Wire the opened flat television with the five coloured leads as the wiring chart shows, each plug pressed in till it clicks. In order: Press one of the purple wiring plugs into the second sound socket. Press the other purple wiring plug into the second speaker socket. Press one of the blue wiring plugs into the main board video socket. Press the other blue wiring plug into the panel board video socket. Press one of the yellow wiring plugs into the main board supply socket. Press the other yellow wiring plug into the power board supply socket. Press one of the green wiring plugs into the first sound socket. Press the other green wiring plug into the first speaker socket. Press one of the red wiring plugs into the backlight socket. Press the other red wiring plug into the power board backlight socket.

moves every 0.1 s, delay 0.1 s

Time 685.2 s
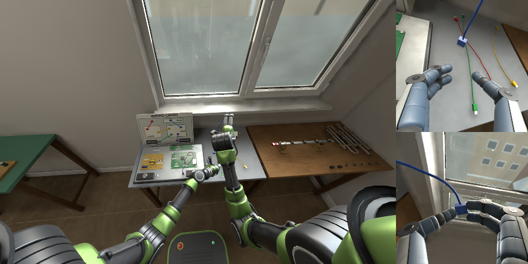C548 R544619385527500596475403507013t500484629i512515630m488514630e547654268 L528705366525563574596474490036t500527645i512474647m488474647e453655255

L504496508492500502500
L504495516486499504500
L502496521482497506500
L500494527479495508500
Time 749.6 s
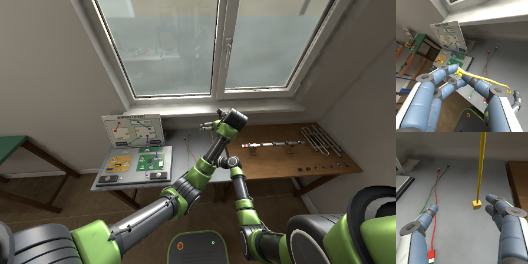C548 R519699380473557577594500533114t500432648i512563649m488564649e553656257 L508629376428559537569557545000t500507643i512485648m488504641e487629290

Ri500508498m500508498
hold
hold
R498501493499502503500t500508500i500491500m500492500
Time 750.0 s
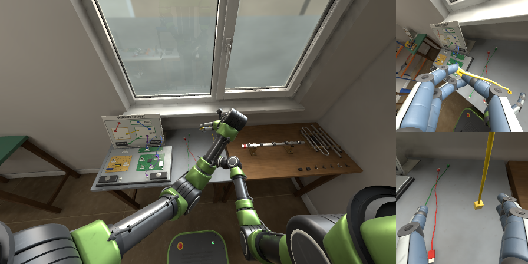C548 R519699380473557577594500533126t500426646i512574647m488573647e553656257 L508629376428559537569557545000t500507643i512485648m488504641e487629290

R496503487499504506500t500511500i500488500m500488500
R495505477498507510500t500511499i500489499m500489499
R494506471497510513500t500510499i500489499m500490499
R495508466496512515500t500511500i500488500m500489500
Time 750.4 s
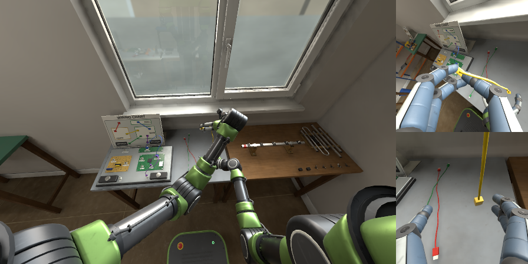C548 R519700377473557578595505530109t500436646i512562647m488562647e553656253 L508629376428559537569557545000t500507643i512485648m488504641e487629290

R496509465495512515500t500512500i500487500m500488500
R498509466495512514500t500512500i500487500m500488500
R500508469496512513500t500511500i500488500m500488500
R501507473496510511500t500512500i500488500m500488500
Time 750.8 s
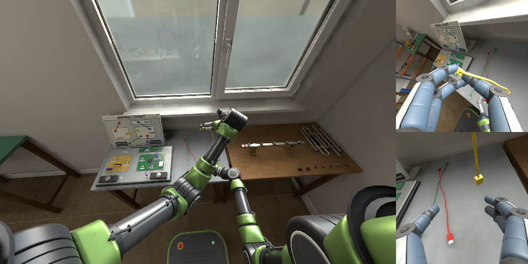C548 R518703366474557578596523515077t500452646i512545646m488547647e554656240 L508629376428559537569557545000t500507643i512485648m488504641e487629290

R501505478497508509500t500512500i500488500m500488500
Rt500512500i500488500m500488500
R500501492499503503500t500512500i500488500m500488500
Rt500503500i500498500m500498500
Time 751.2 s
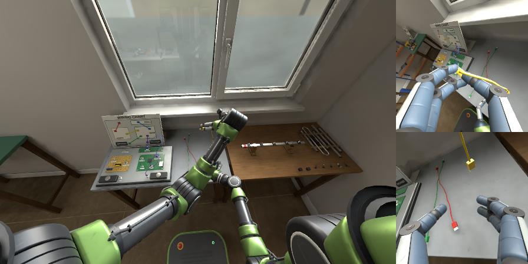C548 R518704360475557578594532507052t500464646i512533646m488534647e554655234 L508629376428559537569557545000t500507643i512485648m488504641e487629290

Rt500514497i500490498m500489498
Rt500503500i500499500m500497500
Rt500513496i500490498m500490498
Rt500499501i500500501m500499501
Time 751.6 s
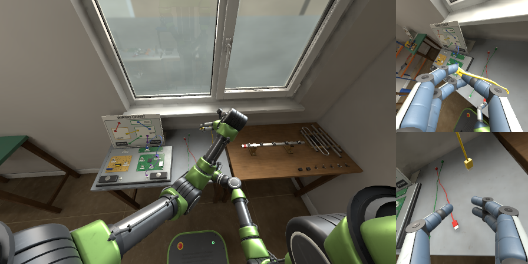C548 R518704360475557578594533505032t500476645i512525646m488525646e554655233 L508629376428559537569557545000t500507643i512485648m488504641e487629290

Rt500508498i500494499m500494499
Rt500495502i500502501m500502501
R499499501499499500500i500502501
R499498506495498499500
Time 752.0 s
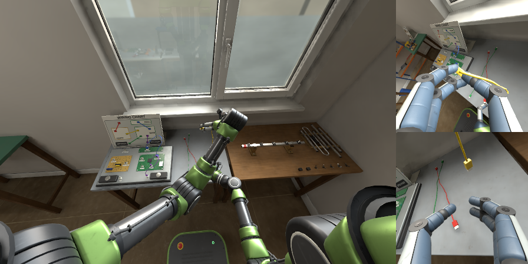C548 R518704360475557578594533505026t500479644i512521646m488522646e554655234 L508629376428559537569557545000t500507643i512485648m488504641e487629290

R500496513491496499500
R503493522485495497500
R508490529481495495500
R513485534478496492500
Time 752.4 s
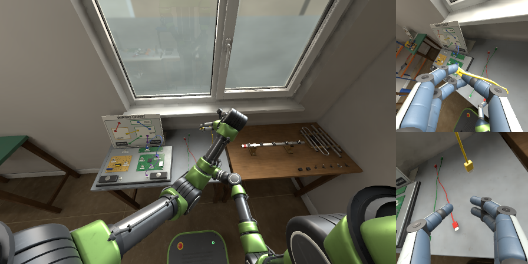C548 R518704364473565571594532506031t500475645i512523647m488524647e554656242 L508629376428559537569557545000t500507643i512485648m488504641e487629290

R516481536477497490500
R516479537477499489500
R514481535478500488500
R508489527480501489500
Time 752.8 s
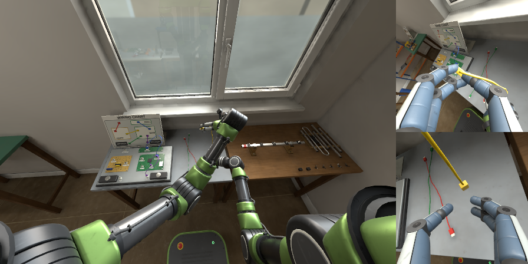C548 R523699375478582553597524503031t500475645i512523647m488524647e553655261 L508629376428559537569557544000t500507643i512485648m488504641e487629290

R502497518483500491500
R497502511486500493500
R495503506490499495500
R495502503
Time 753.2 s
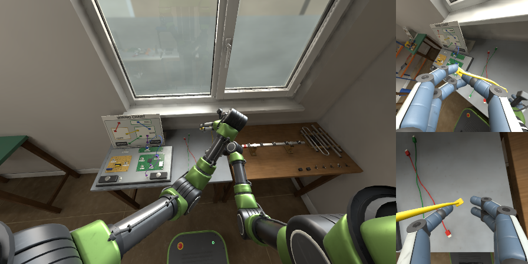C548 R525698380486591538599516499031t500475645i512523647m488524647e553653272 L508629376428559537569557544000t500507643i512485648m488504641e487629289

hold
hold
R499499500499500500500
hold
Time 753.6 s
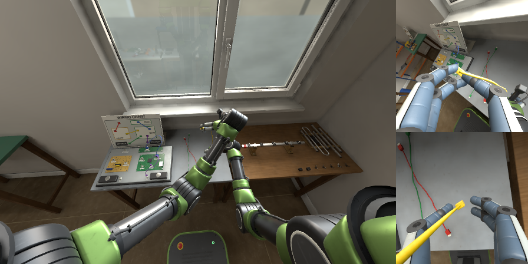C548 R524699381488594533599513499031t500475645i512523647m488524647e552652275 L508629376428559537569557545000t500507643i512485648m488504641e487629290

hold
hold
R498499498500497500500t500505500i500496500m500495500
R497498497501494501500t500508498i500494499m500494499
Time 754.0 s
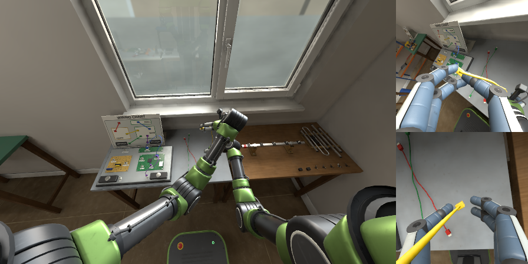C548 R524699381488594533599513499031t500475645i512523647m488524647e552652276 L508629376428559537569557545000t500507643i512485648m488504641e487629290

R497498497t500503500i500497500m500497500
Rt500507498i500494498m500494498
R498499498t500515494i500487496m500488496
Rt500503500i500497500m500498500
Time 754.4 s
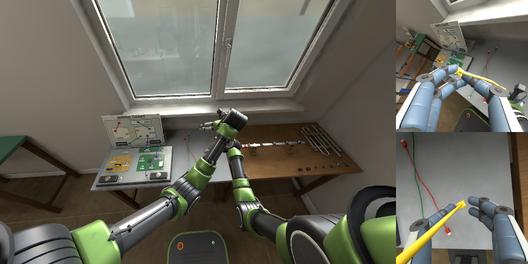C548 R523699381486593533599514504020t500481645i512519646m488518646e552652277 L508629376428559537569557545000t500507643i512485648m488504641e487629290

Rt500494503i500504502m500505502
Rt500490504i500506502
Rt500494502i500504501m500504501
Rt500498500
